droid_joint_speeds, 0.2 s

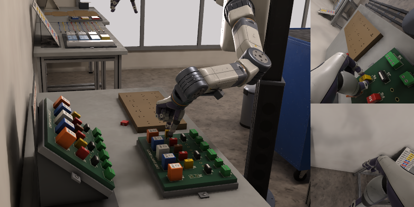R joints 114 27 -97 92 -102 77 -112, 614 -64 327, 0 0 -100, 100 0 0, 96, tips 15 -12 123, 21 106 124, 4 106 125, -13 107 122, -28 104 102. L joints -23 64 49 54 97 -102 -115, 273 711 56, 17 5 -98, -43 90 -3, 1, tips 16 -36 124, 16 -59 126, 7 -45 62, -10 -43 56, -22 -42 50. Torso joints 726. Base. Camera 149 1815 554, 14 -93 -35, -99 -17 4

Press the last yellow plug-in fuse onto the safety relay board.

[0.00, -0.01, 0.00, -0.01, 0.00, 0.00, 0.00, 0.00, 0.000, 0.000, 0.000, 0.000, 0.000, 0.000, 0.000, 0.000, 0.000, 0.000, 0.000, 0.000, 0.000, 0.000, 0.000, 0.04, -0.01, -0.07, -0.05, -0.01, 0.03, -0.05, 1.00, 0.000, 0.000, 0.000, 0.000, 0.000, 0.000, 0.000, 0.000, 0.000, 0.000, 0.000, 0.000, 0.000, 0.000, 0.000, 0.000, 0.000, 0.000, 0.00]
